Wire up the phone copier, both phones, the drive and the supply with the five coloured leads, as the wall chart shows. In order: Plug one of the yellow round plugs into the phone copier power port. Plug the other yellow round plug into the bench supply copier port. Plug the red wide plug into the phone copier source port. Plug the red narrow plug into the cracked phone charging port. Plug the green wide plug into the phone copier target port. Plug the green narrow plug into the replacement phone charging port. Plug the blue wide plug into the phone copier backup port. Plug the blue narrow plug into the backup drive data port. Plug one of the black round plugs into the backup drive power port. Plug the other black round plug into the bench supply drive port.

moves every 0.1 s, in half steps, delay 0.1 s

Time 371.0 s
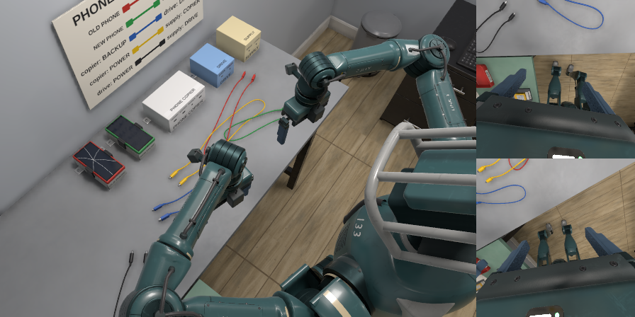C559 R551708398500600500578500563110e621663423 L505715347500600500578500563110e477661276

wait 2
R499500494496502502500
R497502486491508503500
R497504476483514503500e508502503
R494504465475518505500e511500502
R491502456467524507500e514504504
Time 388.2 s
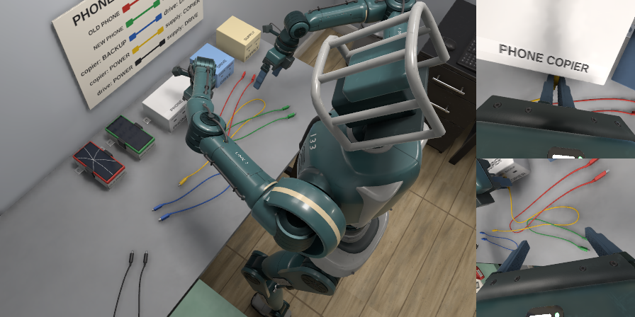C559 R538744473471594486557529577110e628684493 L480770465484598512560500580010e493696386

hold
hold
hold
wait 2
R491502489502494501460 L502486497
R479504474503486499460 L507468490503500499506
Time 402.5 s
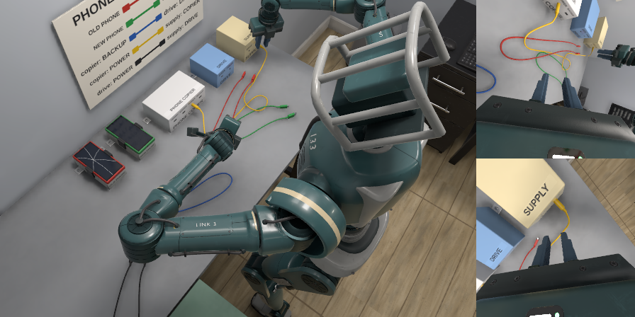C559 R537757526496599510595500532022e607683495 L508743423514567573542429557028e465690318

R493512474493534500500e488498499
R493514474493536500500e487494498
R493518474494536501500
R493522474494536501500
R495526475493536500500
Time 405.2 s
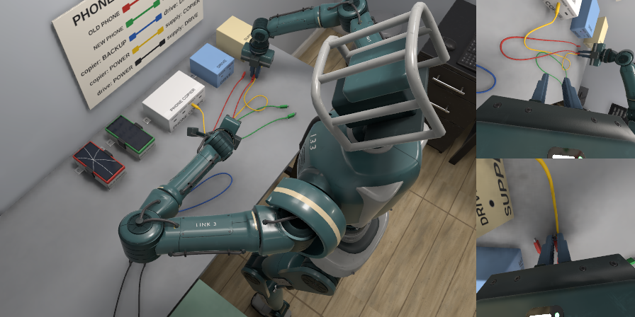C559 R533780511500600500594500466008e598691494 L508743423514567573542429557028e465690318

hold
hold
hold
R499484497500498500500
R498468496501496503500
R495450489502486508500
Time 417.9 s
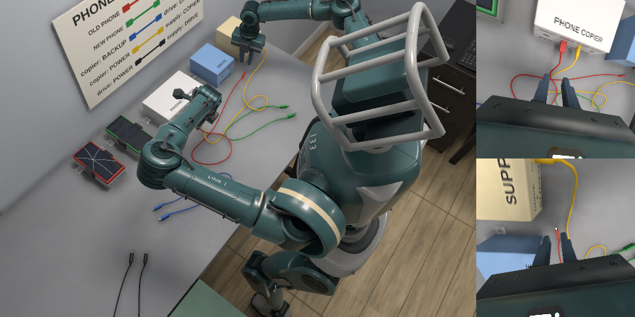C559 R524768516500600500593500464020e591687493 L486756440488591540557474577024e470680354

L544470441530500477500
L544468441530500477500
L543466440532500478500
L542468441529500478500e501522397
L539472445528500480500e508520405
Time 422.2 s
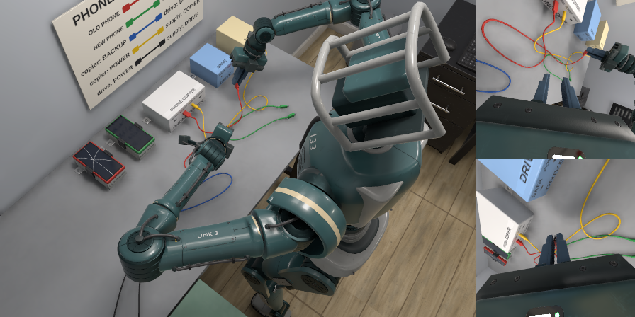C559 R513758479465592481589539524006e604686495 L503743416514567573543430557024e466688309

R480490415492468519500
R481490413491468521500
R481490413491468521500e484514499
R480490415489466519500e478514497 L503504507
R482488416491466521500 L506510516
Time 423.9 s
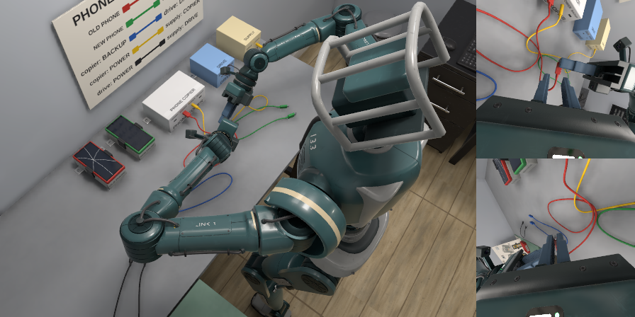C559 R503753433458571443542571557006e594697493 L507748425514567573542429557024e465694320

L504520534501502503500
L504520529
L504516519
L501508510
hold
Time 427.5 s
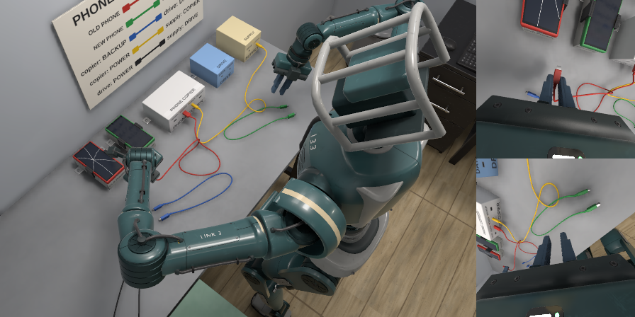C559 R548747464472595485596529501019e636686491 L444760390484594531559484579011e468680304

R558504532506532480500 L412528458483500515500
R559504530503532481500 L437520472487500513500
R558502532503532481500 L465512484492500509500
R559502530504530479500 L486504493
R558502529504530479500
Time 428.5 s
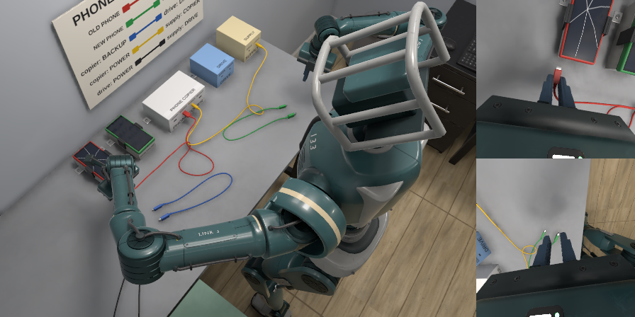C559 R576748478499600500588500453019e651690484 L427766382474595519560500580011e467683307

hold
R500500500
hold
L501500503
L507504512
L513508521498500499500
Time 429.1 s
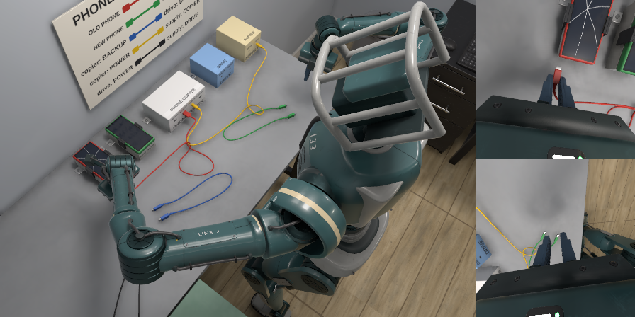C559 R576748478500600500588500453019e652690484 L427766382474595519560500580011e467683307

L518514531
L517520536
L512524529
L501520520
L495512511
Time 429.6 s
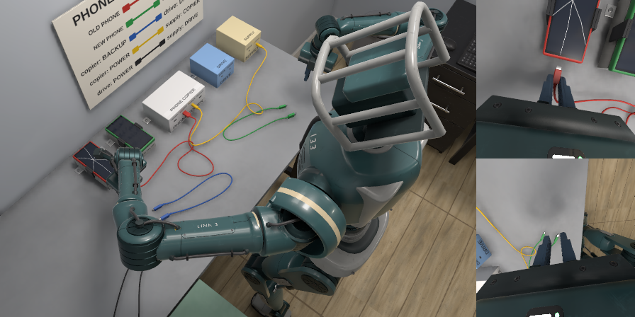C559 R576748478500600500588500453019e652690484 L431770389475595519560500580011e465685314

L494504506
L493500503
L492498504e499496509
L493500507e498496513
L493500507
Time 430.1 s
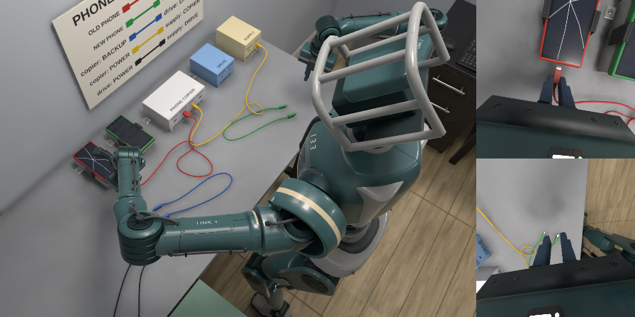C559 R576748478500600500588500453019e652690484 L429771391475595519560500580011e465686316

L491500506
L491500506
L487500508
L485500512
L485500512
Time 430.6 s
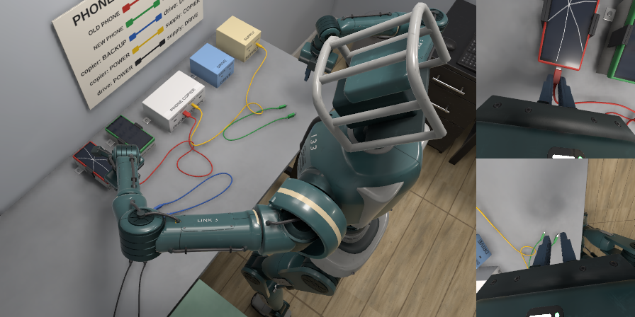C559 R576748478499600500588500453019e651690484 L428771392475595518560500580011e465686318

L485500512
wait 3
L488500511
hold
L485500512
hold
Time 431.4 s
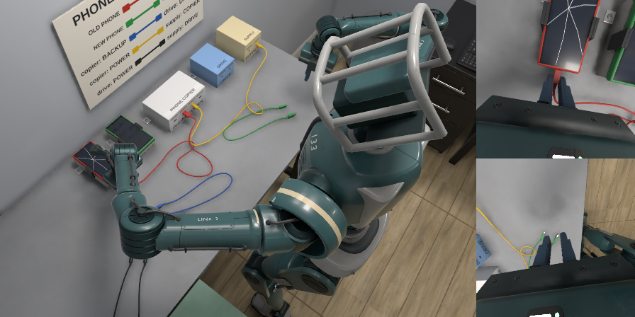C559 R577748478499600500588500453019e652690484 L427771392476595518560500580011e465686319

L485500512503500502500
hold
hold
L490500508
L494500506
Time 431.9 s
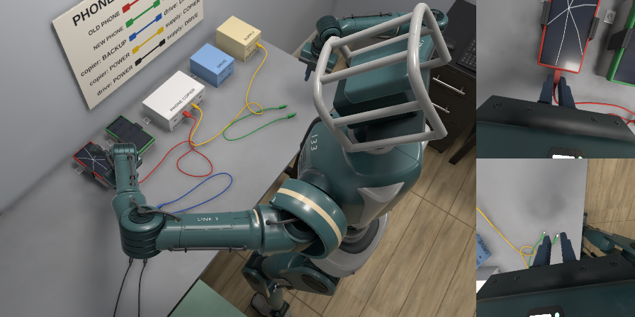C559 R577748478499600500588500453019e652690484 L427771392476596517560500580011e465686319

L499500502
L502500501
L503500499
hold
hold
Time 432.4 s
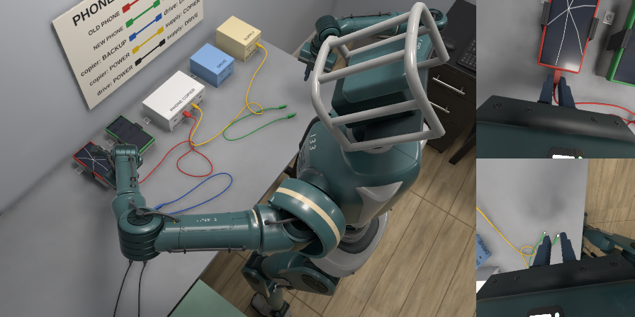C559 R576748478500600500588500453019e652690484 L427771392475595519560500580011e465686318

L500500500
L500500500500500500512
hold
L500500500
hold
hold
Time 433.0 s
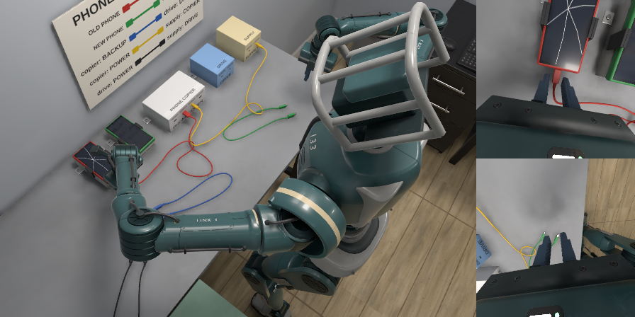C559 R576748478500600500588500453019e652690484 L427771392475595519560500580023e465686318

hold
R498506496500506500500 L505486496
R494512494500510500500 L512472493
L508476496
L503492499
R500500500
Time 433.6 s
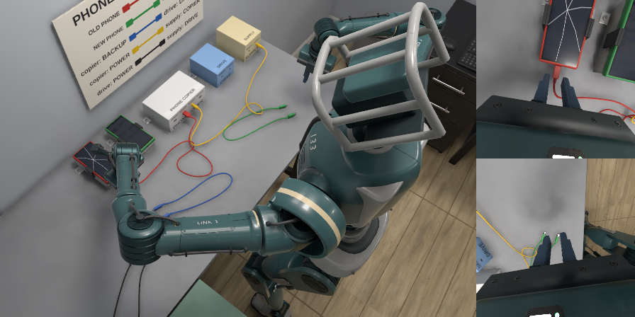C559 R576750478500600500586500449019e651690484 L429767391474595519560500580023e465684316

hold
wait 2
Re498502503
Re498504503
Re497506501
Re497504501
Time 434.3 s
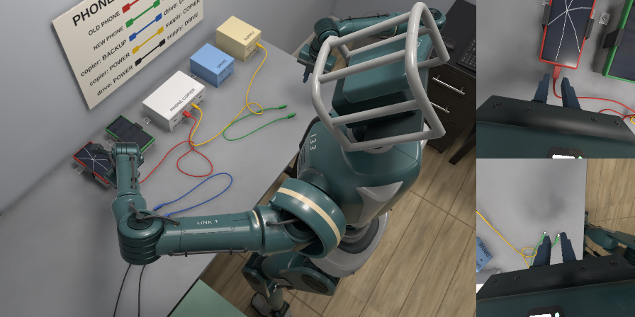C559 R576750478500600500586500449019e651691484 L429768392475595519560500580023e465684316

Re497504501
Re497504501
Re497504501
Re497504501
Re497504501
Re497504501
Re497504501
Re497504501
Re497504501
Re497504501 L503498499500500500505
R494514491501510498500 L528478504505500496500
R488530482500524500500e479508510 L559454513511500491500e506474473
R485540476500532500500e482594502 L586452526518500488500e505478482
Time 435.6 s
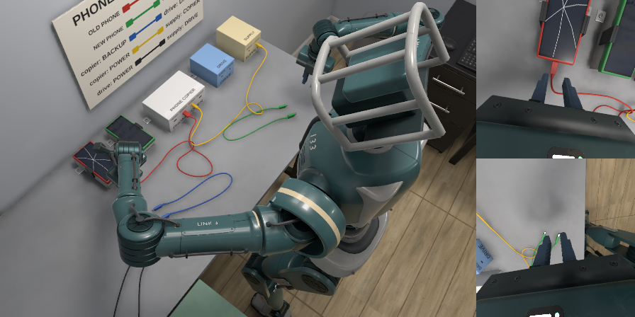C559 R575752476500600500583500445019e650691485 L433765392476595521559497580028e465684314

R483544474500536500500e484610499 L600464538522500486500
R481554471497546501500 L607474545524500482500
R478572461497560501500 L608474548525500481500
R480584458496568502500 L608476548525500481500
R480584458496570502500 L605474548527500482500
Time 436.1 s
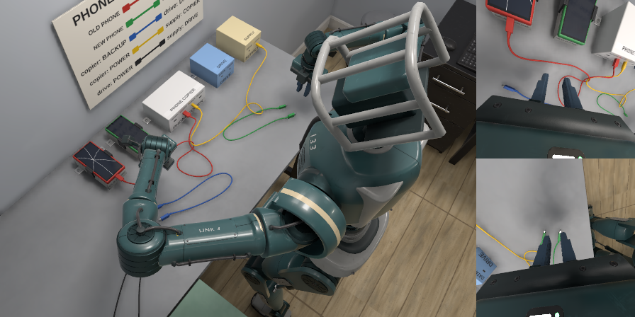C559 R570758472501600502573500432019e644699487 L459756402490591540557472577028e467680309

R486568464496560502500 L606474547527500482500
R492538480497534501500 L606474547527500482500
R496512495 L606472547527502482500e496506517
R499506497500502500500 L606472547525502481500
L603472547524500482500
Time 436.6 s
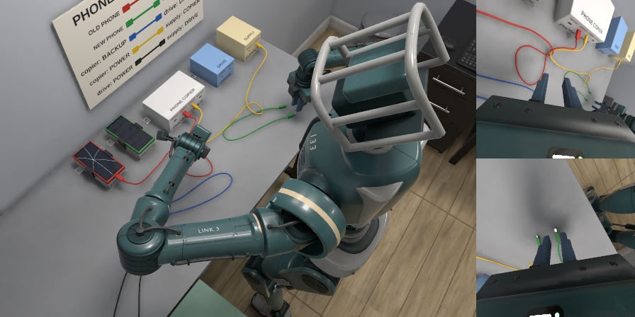C559 R568770466500600499547499412019e640717484 L487749414505580560550446567028e466683311

L600474545524500482500
L579480533521500487500
L555486522514500490500
L528492512509500494500
L508496506
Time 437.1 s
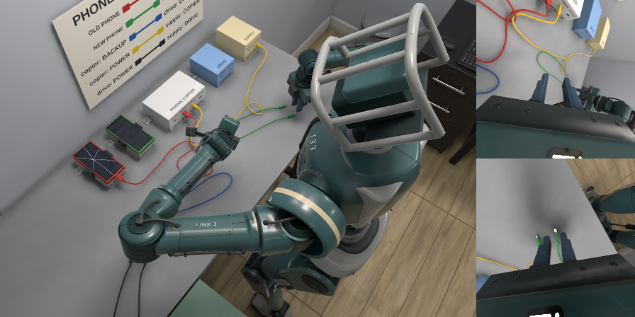C559 R568770466500600500547500412019e640717484 L508743423514568572543430557028e465690318

hold
hold
R500510500
R498522499
R498536499
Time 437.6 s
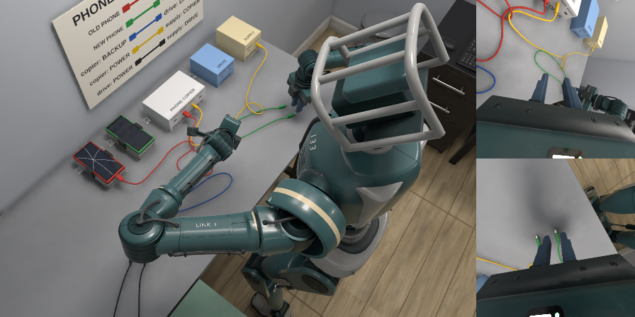C559 R568771466500600500547500412019e640717484 L508743423515567573542429556028e465691318

R498542499
R498538499
R498528499502500501500
R500516500
hold
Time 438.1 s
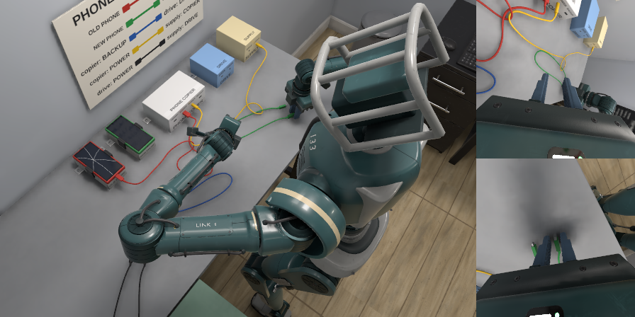C559 R567780466500600500547500412019e640721483 L508743423515567573542429556028e465691318

hold
R500498500500500500480
hold
hold
hold
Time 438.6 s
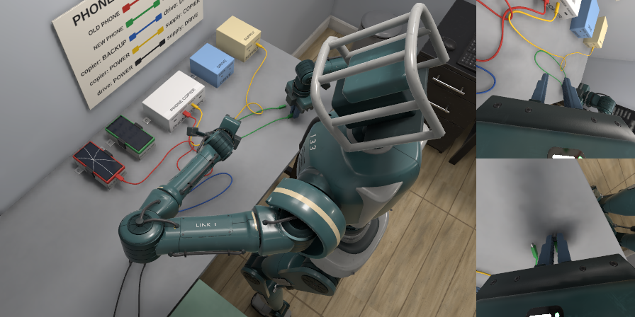C559 R567780466500600500547500412008e640721483 L508743423515567573542429556028e465691318

hold
hold
R498486499
R497472501502496501500
R493464500505484503500
R488462497507474507500
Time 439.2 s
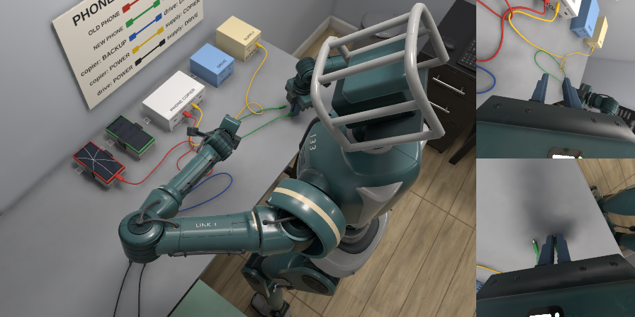C559 R567776466499600501549501413007e640720483 L508743423515567573542429556028e465691318

R483462496509468508500
R483462496511464509500
R482466495511464509500
R480470494511464509500
R474474492508464510500
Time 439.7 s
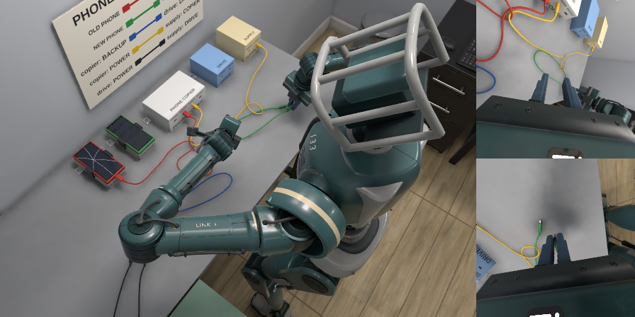C559 R562767465490599508572513432007e639718485 L508743423515567573542429556028e465691318

R471478490507466512500
R467480488503466514500
R464482486500466514500
R458484484497466515500
R455486482497466515500
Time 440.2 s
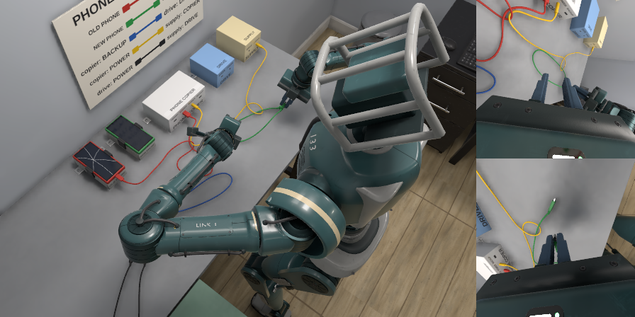C559 R554761462476597506588524458007e637718485 L508743423515567573542429556028e465691318

R453488481497464515500e483504503
R454490479498464518500e484506499
R454492479498466518500e484510499
R457494478497466515500
R457492481497466515500 L500500500
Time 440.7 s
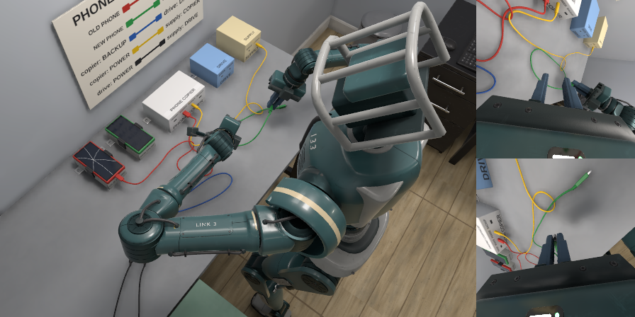C559 R542759457462592494592537487007e632721486 L508743423515567573542429556028e465690318

R457492481497466515500
R457492481497466515500
R458492479497466515500
R458492479498464518500
R458492479498464518500
